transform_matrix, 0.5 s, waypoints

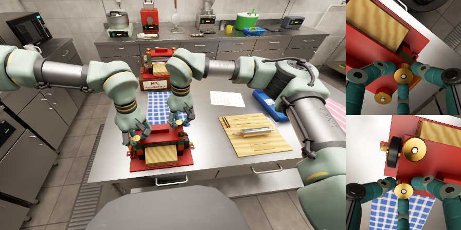R 479 -81 156, 0 0 -100, 30 95 0, 27, tips 0 -21 147, 19 11 147, -19 11 146. L 420 86 156, 0 0 -100, -91 41 0, 27, tips 0 21 147, 18 -11 147, -19 -11 147. Base. Head -7 45. Camera 108 -10 571, 70 -9 -71, -12 -99 0
right matrix: -0.953 0.304 -0.001 0.479 0.304 0.953 0.001 -0.081 0.002 0.000 -1.000 0.156; gripper: 0.027; thumb: 0.000 -0.021 0.147; index: 0.019 0.011 0.147; middle: -0.019 0.011 0.146
left matrix: -0.410 -0.912 0.001 0.420 -0.912 0.410 0.001 0.086 -0.001 -0.001 -1.000 0.156; gripper: 0.027; thumb: 0.000 0.021 0.147; index: 0.018 -0.011 0.147; middle: -0.019 -0.011 0.147
base: 0.000 0.000 0.000
head: -0.121 0.778

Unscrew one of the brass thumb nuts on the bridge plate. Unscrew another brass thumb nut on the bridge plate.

right matrix: -0.992 -0.125 -0.004 0.480 -0.125 0.992 -0.001 -0.081 0.004 0.000 -1.000 0.156; gripper: 0.009; thumb: 0.000 -0.011 0.142; index: 0.007 0.004 0.141; middle: -0.007 0.004 0.141
left matrix: 0.011 -1.000 -0.002 0.421 -1.000 -0.011 0.001 0.085 -0.001 0.002 -1.000 0.156; gripper: 0.009; thumb: 0.000 0.013 0.143; index: 0.007 -0.004 0.140; middle: -0.008 -0.004 0.141
